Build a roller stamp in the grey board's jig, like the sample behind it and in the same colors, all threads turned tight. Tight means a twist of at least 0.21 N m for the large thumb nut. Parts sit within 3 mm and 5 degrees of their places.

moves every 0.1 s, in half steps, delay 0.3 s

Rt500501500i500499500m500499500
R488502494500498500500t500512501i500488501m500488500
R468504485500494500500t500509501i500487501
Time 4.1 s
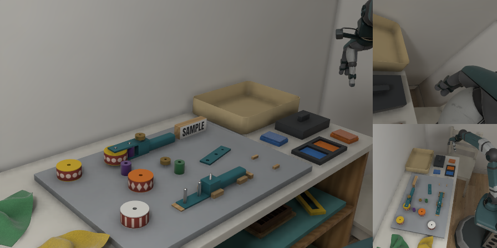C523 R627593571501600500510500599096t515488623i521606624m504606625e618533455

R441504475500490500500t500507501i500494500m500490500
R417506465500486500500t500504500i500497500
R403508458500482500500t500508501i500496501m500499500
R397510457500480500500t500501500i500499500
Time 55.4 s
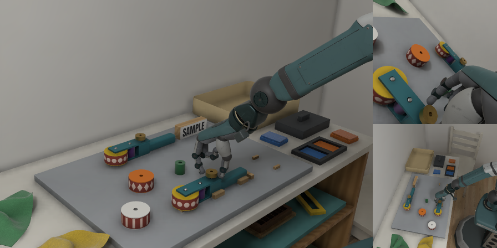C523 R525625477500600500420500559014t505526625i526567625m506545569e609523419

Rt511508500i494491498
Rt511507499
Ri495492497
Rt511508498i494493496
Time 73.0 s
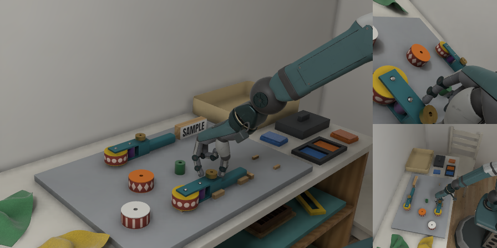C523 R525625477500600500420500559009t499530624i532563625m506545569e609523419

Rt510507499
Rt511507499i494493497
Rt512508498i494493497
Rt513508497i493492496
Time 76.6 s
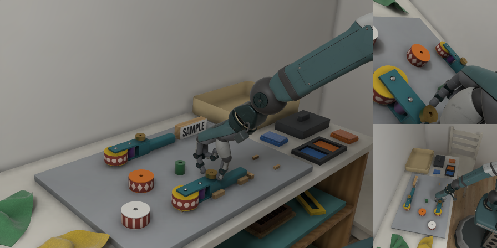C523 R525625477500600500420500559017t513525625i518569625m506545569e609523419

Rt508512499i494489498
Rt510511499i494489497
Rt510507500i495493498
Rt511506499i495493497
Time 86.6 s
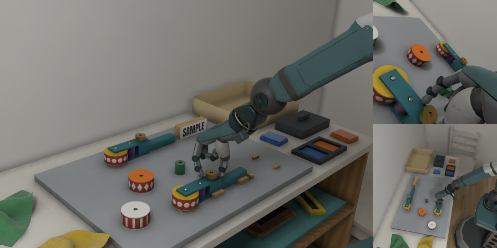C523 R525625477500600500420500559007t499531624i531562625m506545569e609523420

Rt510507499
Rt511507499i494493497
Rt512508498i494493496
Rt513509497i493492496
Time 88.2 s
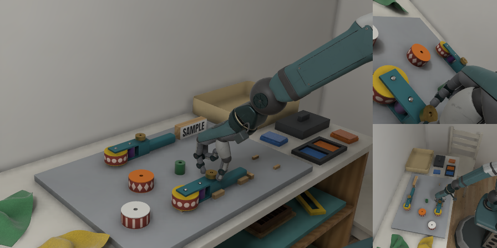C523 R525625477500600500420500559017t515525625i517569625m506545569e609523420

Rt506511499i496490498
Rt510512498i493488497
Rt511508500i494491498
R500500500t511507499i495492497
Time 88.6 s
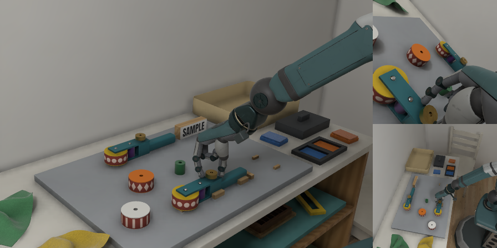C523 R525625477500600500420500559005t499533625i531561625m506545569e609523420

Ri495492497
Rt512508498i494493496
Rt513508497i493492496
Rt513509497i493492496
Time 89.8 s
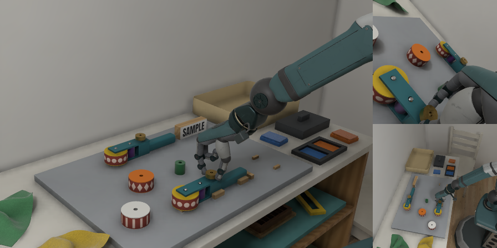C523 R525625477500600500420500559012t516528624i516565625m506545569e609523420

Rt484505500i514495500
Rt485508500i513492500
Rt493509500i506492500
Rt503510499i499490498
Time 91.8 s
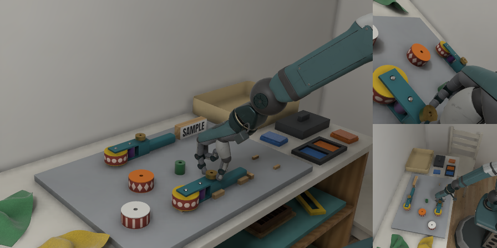C523 R525626477500600500420500559014t514526625i515566625m506545569e609523420

Rt484507500i515493500
Rt490508500i510492500
Rt499510499i502491499
Rt507512499i495489498
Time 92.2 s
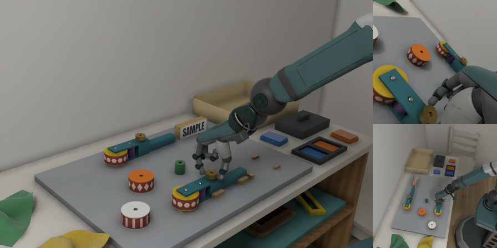C523 R525626477500600500420500559016t509525625i522568625m506545569e609523420

Rt510512499i493489497
Rt510507500i494492498
Rt511507499
Ri494493497
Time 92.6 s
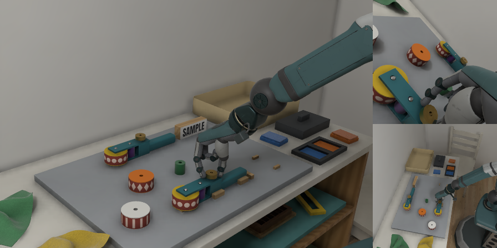C523 R525626477500600500420500559002t500535624i530558625m506545569e609523420

Rt512508498i494493496
Rt512509497i493493496
Rt512510496i493492496
Rt512511496i494491496
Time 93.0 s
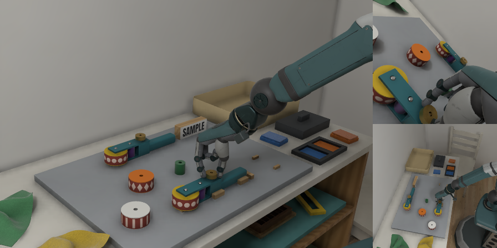C523 R525625477500600500420500559004t503533625i527560626m506545569e609523420

Ri496490496
Rt508513496i498489497
Rt504499499i498502500
Rt502496499i498505500
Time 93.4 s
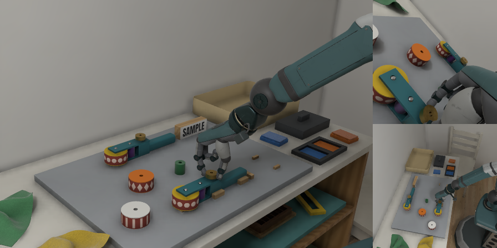C523 R525626477500600500420500559010t511529624i519564625m506545569e609524420

Rt501496500i499505500
Rt495498500i504503500
Rt488502500i511499500
Rt484506500i515494500
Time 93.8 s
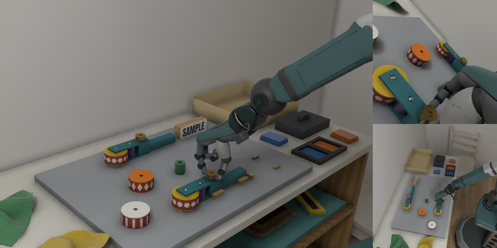C523 R525626477500600500420500559014t516526624i515566625m506545569e609523420

Rt486508500i513492500
Rt495509500i505491499
Rt504511499i497490498
Rt509512499i493488497
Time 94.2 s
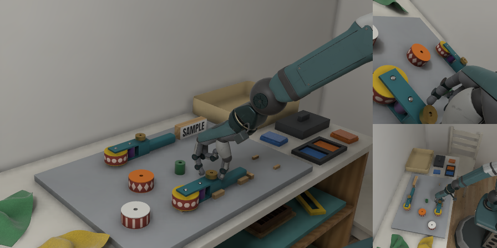C523 R525625477500600500420500559014t505527624i525567625m506545569e609523420

Rt511507500i495492498
Ri495493498
Rt511506499i495493497
Rt511507498i494493497
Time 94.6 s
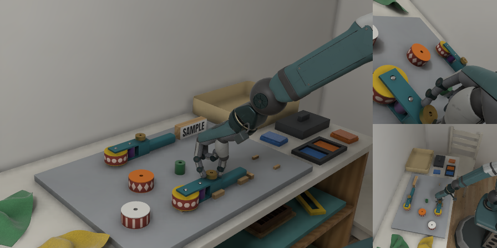C523 R525626477500600500420500559001t501535624i529558624m506545569e609523420

Rt512508497i494493496
Rt513509497i493493496
Rt513510497i494492497
Rt512511497i494490497
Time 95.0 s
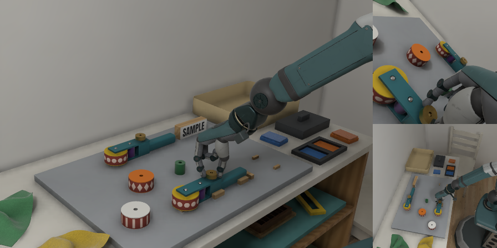C523 R525625477500600500420500559005t503533624i526560625m506545569e609523420

Rt511512496
Rt506500500i497501500
Rt504498500i499503500
Rt502496500i499505500
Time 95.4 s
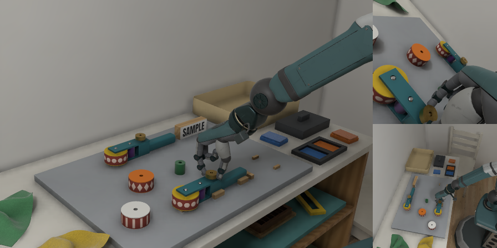C523 R525626477500600500420500559011t511529625i518564625m506545569e609523420

Rt497497500i502504500
Rt490500500i508501500
Rt485504500i514496500
Rt485508500i515492500
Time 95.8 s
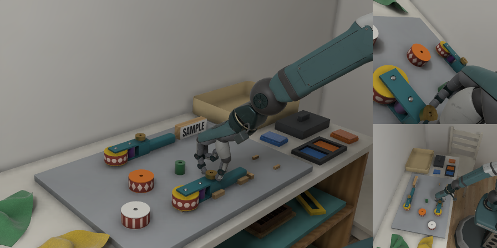C523 R525625477500600500420500559015t517526625i515567625m506545569e609523420

Rt492509499i509492499
Rt501510499i500491498
Rt508512498i494489497
Rt509511498i493489497
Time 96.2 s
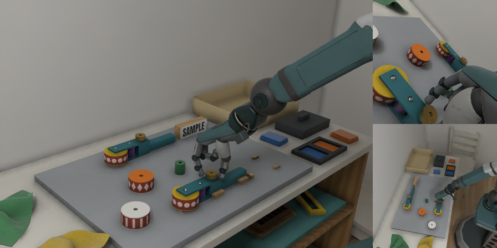C523 R525626477500600500420500559012t502528625i529565625m506545569e609523420

R500500500t510507500i495492498
Rt510507499i494493497
Rt511507499i494493497
Rt512507498i494493497
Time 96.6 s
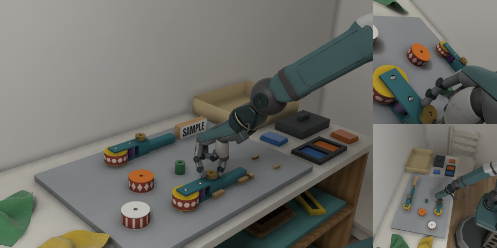C523 R525626477500600500420500559002t501535624i529558624m506545569e609523420

Rt513508498i494492497
Rt513509497i493492497
Rt513511497i493491497
Rt512512497
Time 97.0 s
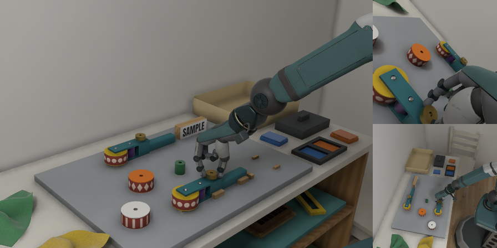C523 R525626477500600500420500559006t503532624i525561625m506545569e609523420

Rt511513497
Rt507499500i498503500
Rt506496500i498505500
Rt503496499i500505499
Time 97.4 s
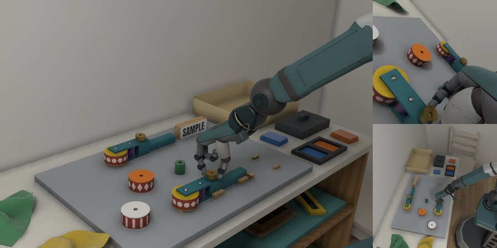C523 R524626477500600500419500559010t510529625i517564625m506545569e609523420

Rt495498499i506502499
Rt487502500i512498500
Rt484507500i515494500
Rt488509500i511492500
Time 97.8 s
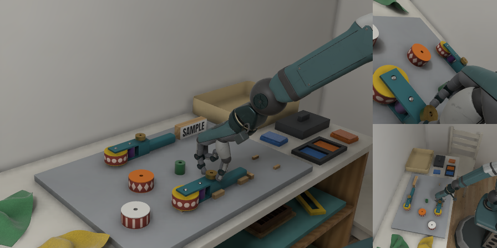C523 R525626477500600500420500559016t516525624i515568625m506545569e609523420

Rt497509499i503492499
Rt505511499i496490498
Rt509511499i493488497
Rt510507500i495492498
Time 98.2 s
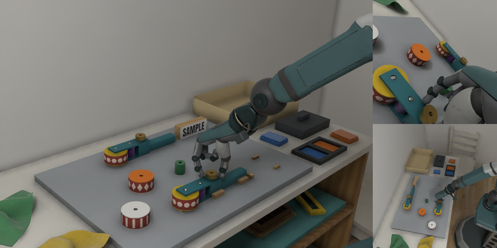C523 R525626477500600500420500559009t500530624i531563625m506545569e609523420

Ri495493498
Rt510507499i494493497
Rt512507498i494493497
Rt513507498i493493497
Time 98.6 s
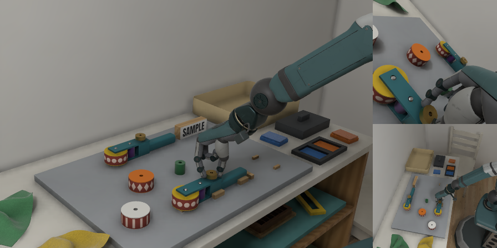C523 R525626477500600500420500559002t502535624i529558625m506545569e609523420

Rt514508497i493493496
Rt515509497i493492496
Rt516510498i495491497
Rt515511497
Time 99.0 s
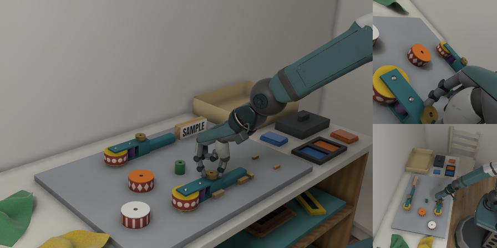C523 R524626477500600500419500559005t503532624i523561625m506545569e609523420

Rt511499500i497502500
Rt510496500i497505500
Rt508496500i498505500
Rt499498500i503503500
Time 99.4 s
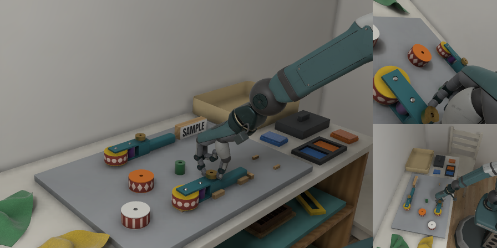C523 R524626477500600500419500559010t507529624i517564625m506545569e608523420

Rt490500500i510499500
Rt484505500i514495500
Rt485508500i513493500
Rt493509500i506492499
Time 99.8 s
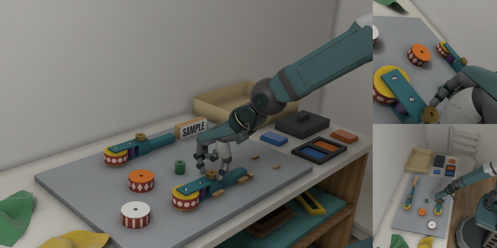C523 R525626477500600500420500559017t514525624i517569625m506545569e609523420

Rt503510499i499490498
Rt509512499i494488497
Rt511508500i494491498
hold
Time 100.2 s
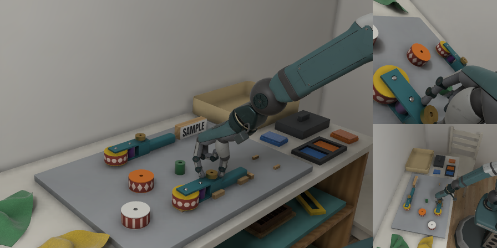C523 R525626477500600500420500559005t499533624i531561625m506545569e609523420

Rt511508499i495493497
Rt511508498i494493496
Rt512508497i493493496
Rt513509497i493493496
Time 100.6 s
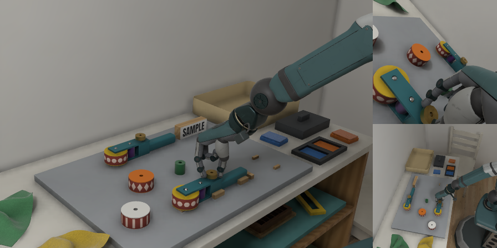C523 R525625477500600500420500559004t502533625i528559625m506545569e609523420

Rt514510497i494492497
Rt514510497i494491497
Rt514511497
Rt511511497i498490497
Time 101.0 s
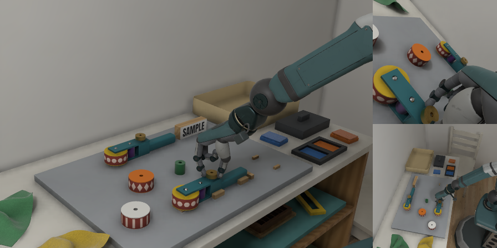C523 R524626477500600500419500559007t505531624i522562625m506545569e608524420

Rt510507498i499495498
Rt510499500i498502500
Rt510496501i498506500
hold
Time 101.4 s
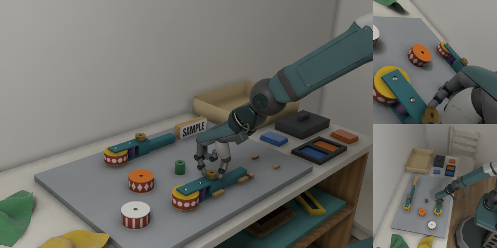C523 R524626477500600500419500559010t507529623i517563625m506545569e608524420

Rt501498500
Rt499499500i500501500
Rt498499500i501500500
Rt501500500i500500501
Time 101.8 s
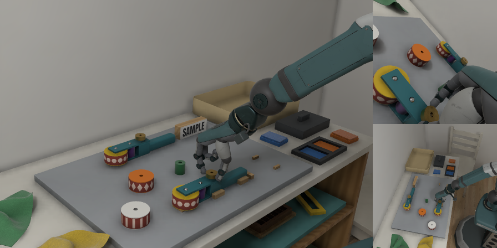C523 R525626477500600500420500559016t517525624i515569625m506545569e609523420

Rt499500500m500499503
Rm500499504
Rt499499500i500501499m500499504
R500502500t500498500i500502499m500500502
Ri500502500m500500501
hold
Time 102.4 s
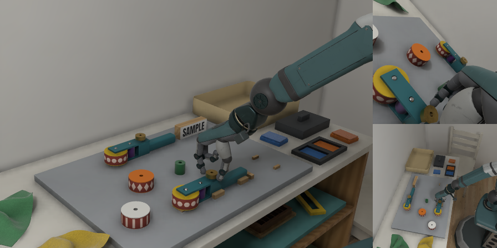C523 R525626477500600500420500559017t515524624i515570626m506543572e609523420

hold
R500502500
hold
R500502500
hold
R500502500
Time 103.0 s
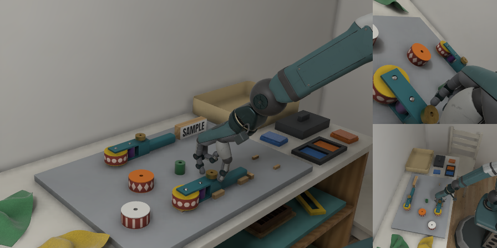C523 R525626477500600500420500559020t515523624i515572626m506543574e608524420

hold
hold
R500502500
hold
hold
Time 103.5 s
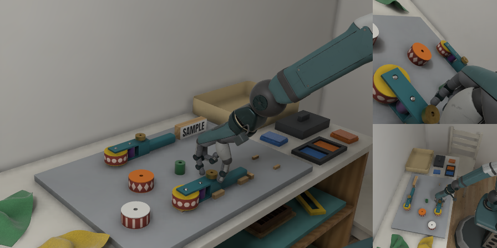C523 R525626477500600500420500559020t515523624i515572626m506543574e608524420

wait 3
R500498500
R500496500
R500496500
R500496500
R500496500
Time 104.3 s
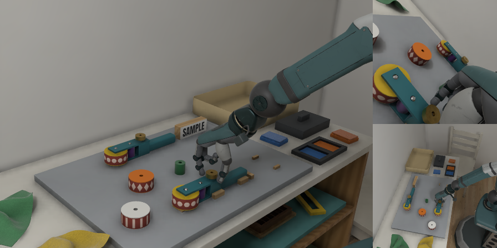C523 R524627477500600500420500559020t515523624i515572626m506543574e608524420

hold
hold
hold
Rt500505500i500494500
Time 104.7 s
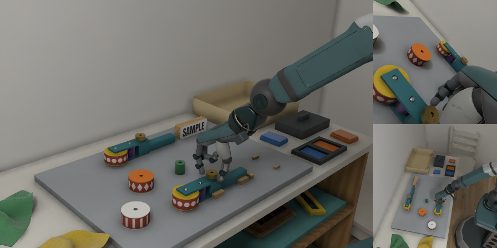C523 R524626477500600500420500559020t515523624i515572626m506543574e608524420

hold
Ri500494500
Rt500504500i500494500
Rt499500500i500498499
Rt500504499i501494498m500500499
